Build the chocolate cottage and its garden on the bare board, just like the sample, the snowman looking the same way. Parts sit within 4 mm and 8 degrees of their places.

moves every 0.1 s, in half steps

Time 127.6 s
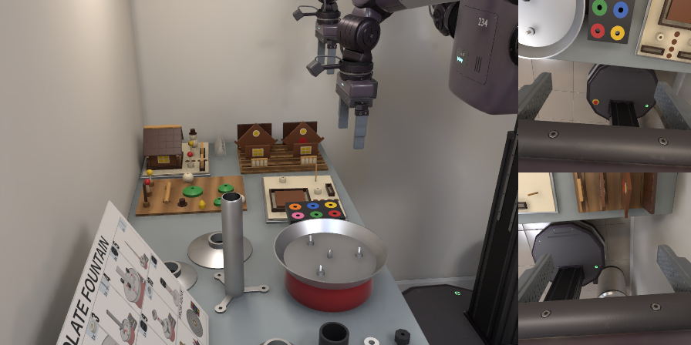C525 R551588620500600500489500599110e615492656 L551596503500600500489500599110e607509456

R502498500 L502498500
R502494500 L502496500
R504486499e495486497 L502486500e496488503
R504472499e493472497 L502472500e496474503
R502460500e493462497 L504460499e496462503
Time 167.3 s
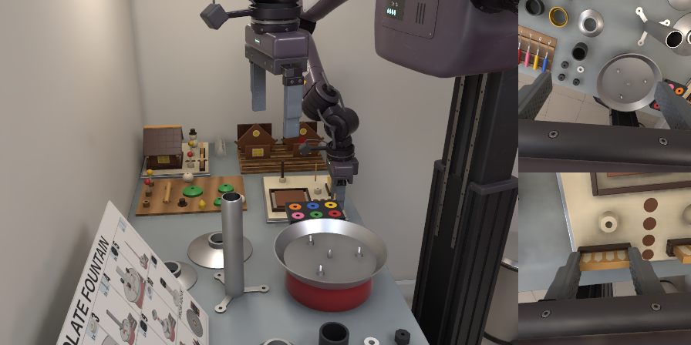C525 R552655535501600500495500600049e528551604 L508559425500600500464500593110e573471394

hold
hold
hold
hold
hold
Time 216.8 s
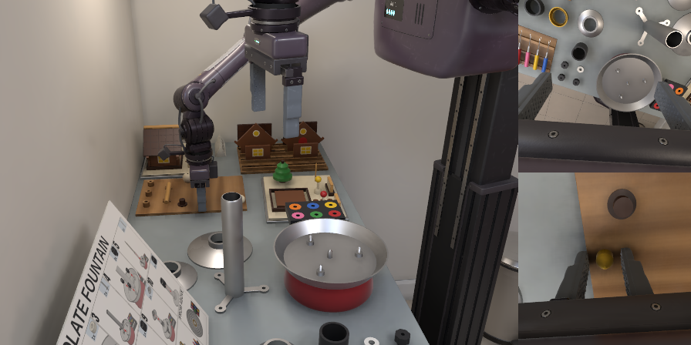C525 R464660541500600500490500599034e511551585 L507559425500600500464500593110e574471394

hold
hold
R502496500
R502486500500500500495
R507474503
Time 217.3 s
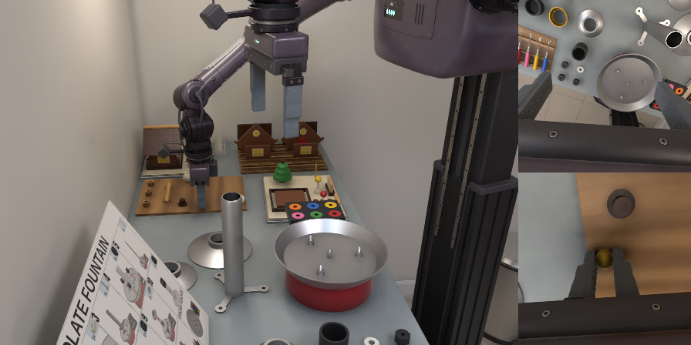C525 R464658541500600500490500599016e511551586 L507559425500600500464500593110e574471394

R523462514
R545454528
R568448541
R586448552e539448580
R594450558
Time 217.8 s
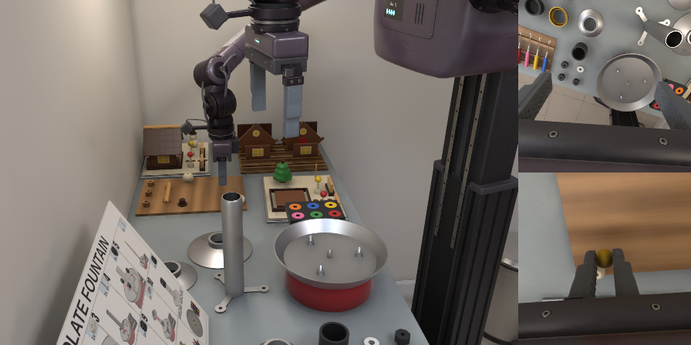C525 R480645552500600500490500600016e518542602 L508559425500600500464500593110e574471394

R596452558
R598458557
R600462557500500500500
R598468557
R589474553
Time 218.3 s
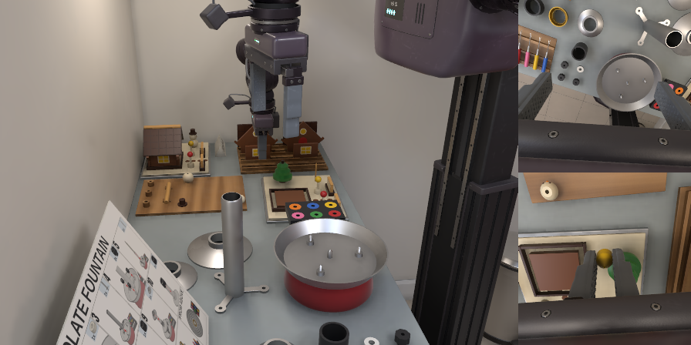C525 R506635569500600500490500600016e533521620 L508559425500600500464500593110e574471394

R574488544
R558498535
R537508521
R519512510
R509508502
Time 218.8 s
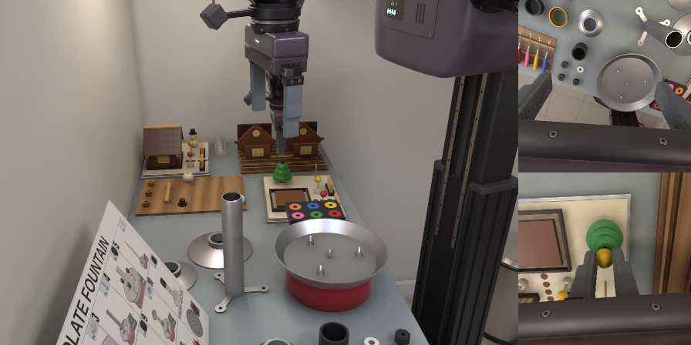C525 R517636576500600500490500600016e538511623 L507559425500600500464500593110e573471394

hold
hold
hold
R506510501
R508520500500500498500
R510522500
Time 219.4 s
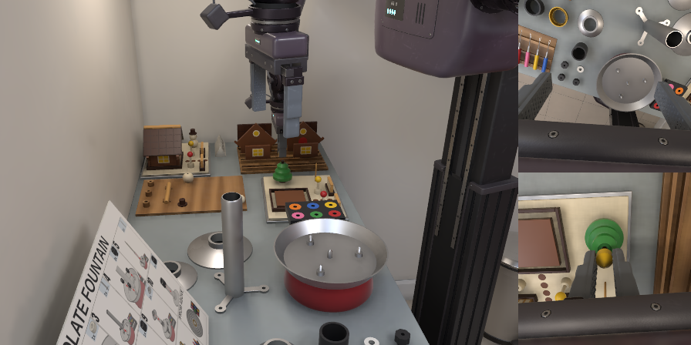C525 R518638576501600500490500600016e537512623 L508559425500600500464500593110e573471394

R508520498502500498500
R506516499
R504512499
R504510499
R502510500
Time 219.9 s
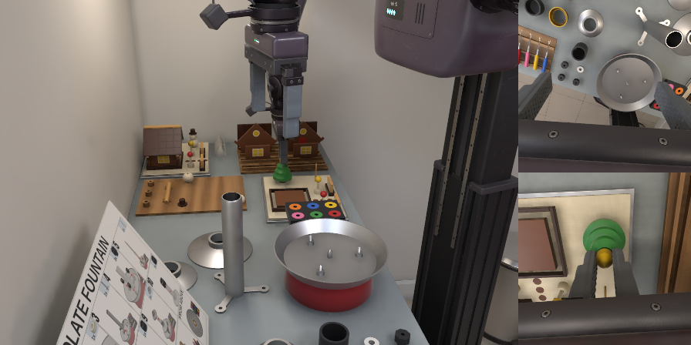C525 R519643576502600500490500600016e536516622 L507559425500600500464500593110e573471394

hold
hold
R502500500498500500513
hold
hold
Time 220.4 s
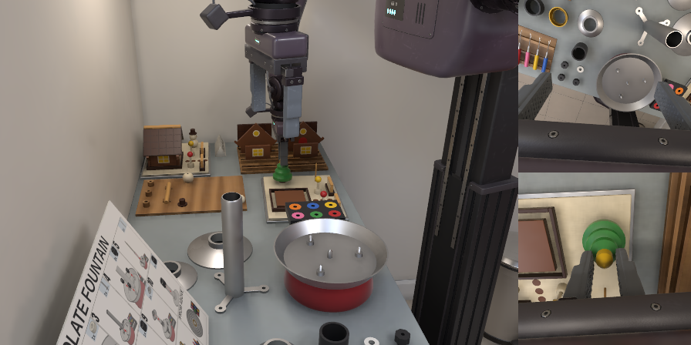C525 R519644576502600500490500600029e536516622 L507559425500600500464500593110e573471394

hold
R502496498
R502486498
R502472500
R502458500
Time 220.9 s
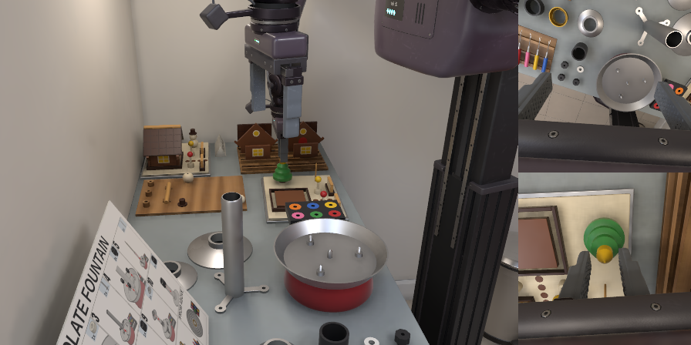C525 R519640576502600500490500600029e537514622 L507559425500600500464500593110e573471394

R496454499500498500519
R470464502502490500500
R439478502500478500500
R411492504500460500500
R389500507500444500500
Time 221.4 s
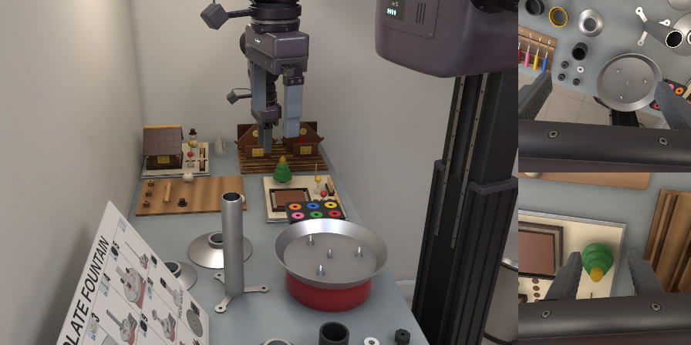C525 R503634576502600500467500594048e536513622 L508559425500600500464500593110e573471394

R381506506500436502500
R379510507500434502500
R379514507500434502500e449562460
R380520504498436502500e443556451
R387524505500440502500
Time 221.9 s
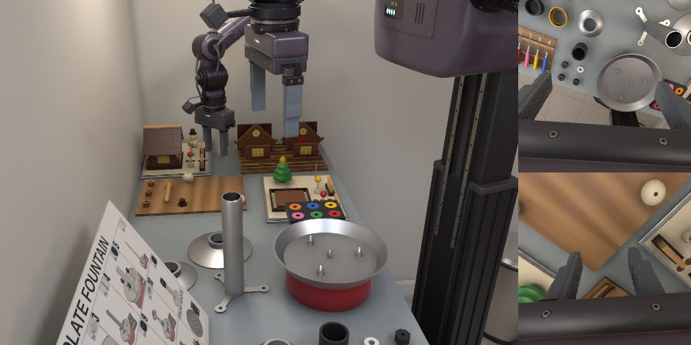C525 R469638578501600500419501558048e524529613 L507559425500600500464500593110e574471394

R397528505500448502500
R415530505500468502500
R440530504
R466526503
R486520503
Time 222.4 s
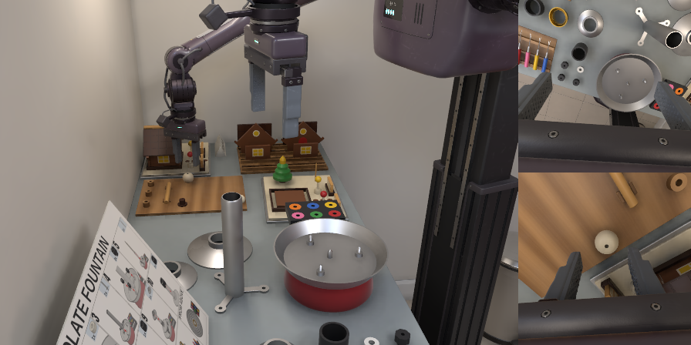C525 R450646579501600500409501541048e513539598 L507559425500600500464500593110e574471393

hold
hold
R502498502
hold
R502500500
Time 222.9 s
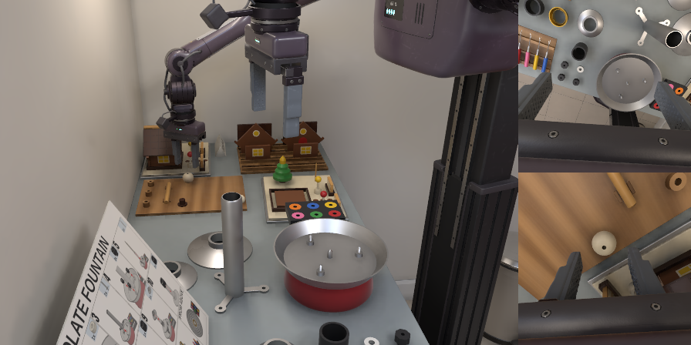C525 R450647579500600500409500542048e512540597 L507559425500600500464500593110e574471394

R504506499
R504516499
R504526499
R504534499
R504534499
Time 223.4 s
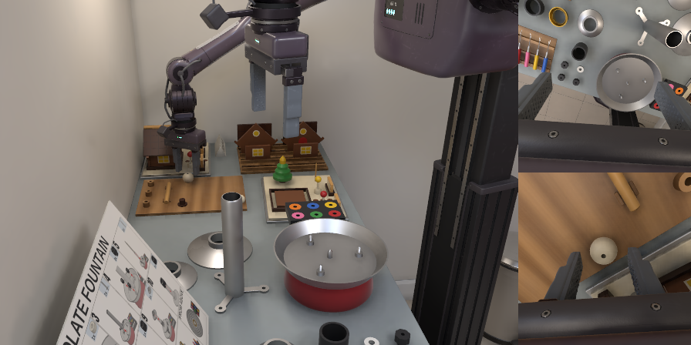C525 R450654579500600500409500542048e511543593 L508559425500600500464500593110e574471394

R504530497
R502522498
R502514500500500502478
hold
R504498499500500500500
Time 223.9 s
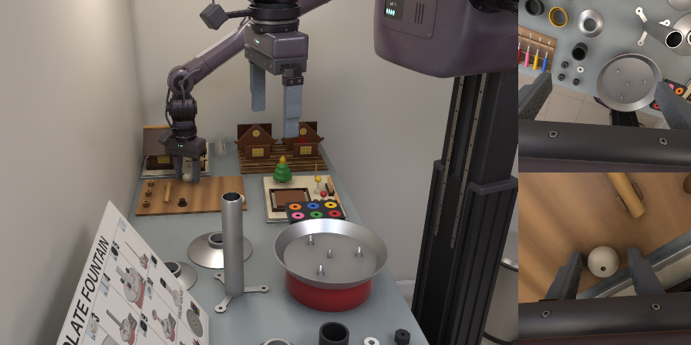C525 R450659579500600500409500542048e511546590 L507559425500600500464500593110e574471394

R504498499
hold
hold
hold
R504496499
R504494499500500500494
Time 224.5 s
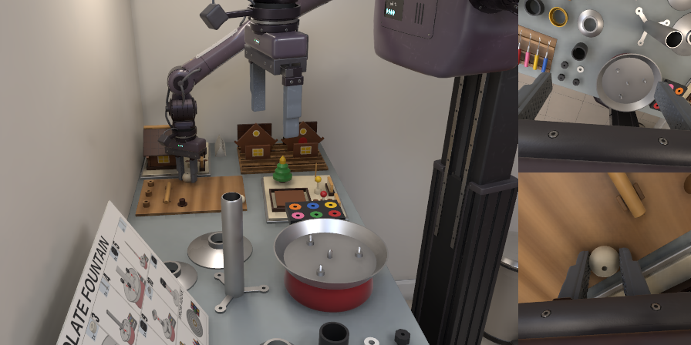C525 R450659579500600500409500541030e511546589 L507559425500600500464500593110e574471394

R504484499
R508474498
R530464498500498500500
R559458498
R587452496500496500500
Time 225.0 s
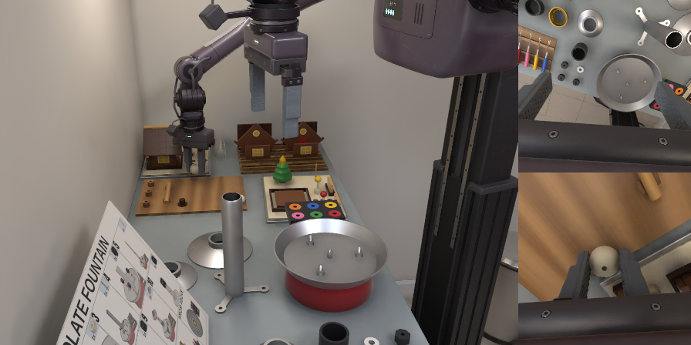C525 R458651579500600500409500540030e515541600 L507559425500600500464500593110e574471394

R607450494500492500500
R617452492500492500500
R621456491498492500500
R621460491498492498500
R623462493500492498500
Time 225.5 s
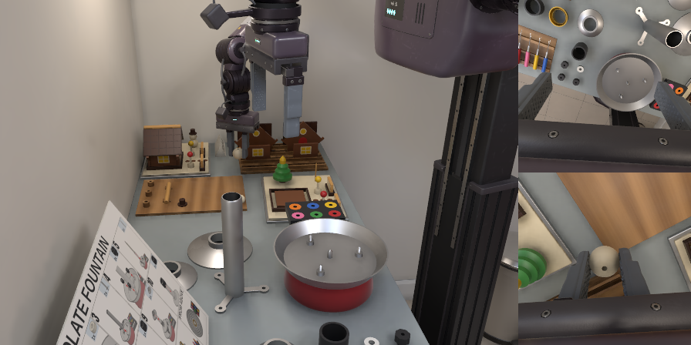C525 R490639578500600500406499534030e531524618 L508559425500600500464500593110e574471394

R623466493500492498500
R625472492500492500500
R627476492500492500500
R625482492498492498500
R621492493498492498500
